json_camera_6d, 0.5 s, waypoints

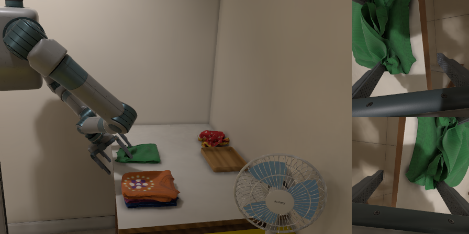R -279 232 1674, 55 75 38, 81 -59 -2, 124. L -301 188 1800, 55 75 38, -81 58 2, 124. Base. Camera 1539, 5 -95 -32
{"right": {"position": [-0.279, 0.232, 1.674], "rotation": [-0.207, -0.320, 0.925, 0.810, -0.585, -0.021], "gripper": 0.124}, "left": {"position": [-0.301, 0.188, 1.800], "rotation": [0.209, 0.320, -0.924, -0.812, 0.584, 0.019], "gripper": 0.124}, "base": [0.000, 0.000, 0.000]}

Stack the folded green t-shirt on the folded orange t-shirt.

{"right": {"position": [-0.284, 0.252, 1.680], "rotation": [-0.207, -0.322, 0.924, 0.773, -0.632, -0.047], "gripper": 0.124}, "left": {"position": [-0.305, 0.209, 1.806], "rotation": [0.209, 0.320, -0.924, -0.771, 0.635, 0.046], "gripper": 0.124}, "base": [0.000, 0.000, 0.000]}
